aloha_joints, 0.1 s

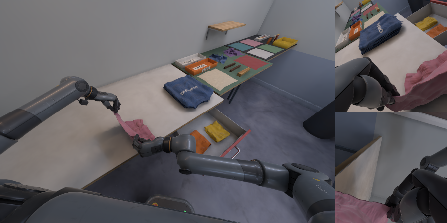R joints 36 41 -78 127 46 -11 -73, 351 179 950, 55 75 -36, -76 63 17, 0, tips 11 44 122, 24 48 124, 6 54 128, -13 48 121. L joints 4 76 -5 109 95 -64 -22, 506 372 956, -12 -4 -99, -75 66 6, 0, tips 12 -49 122, 24 -50 125, 6 -58 128, -13 -48 121. Torso joints 686. Base. Head 9 49. Camera 128 12 1438, 65 10 -75, 15 -99 0
[0.067, 1.335, -0.091, 1.908, 1.651, -1.112, -0.383, 0.00, 0.012, -0.049, 0.122, 0.024, -0.050, 0.125, 0.006, -0.058, 0.128, -0.013, -0.048, 0.121, 0.629, 0.708, -1.362, 2.211, 0.800, -0.185, -1.272, 0.00, 0.011, 0.044, 0.122, 0.024, 0.048, 0.124, 0.006, 0.054, 0.128, -0.013, 0.048, 0.121, 0.686, 0.000, 0.000, 0.000, 0.150, 0.849]

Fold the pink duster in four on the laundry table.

[0.163, 1.314, -0.197, 1.879, 1.593, -1.145, -0.342, 0.00, 0.023, -0.084, 0.102, 0.022, -0.027, 0.113, 0.006, -0.039, 0.118, -0.012, -0.049, 0.121, 0.700, 0.739, -1.431, 2.172, 0.885, -0.054, -1.281, 0.00, 0.023, 0.080, 0.102, 0.022, 0.027, 0.113, 0.006, 0.035, 0.118, -0.013, 0.048, 0.121, 0.686, 0.000, 0.000, 0.000, 0.151, 0.849]
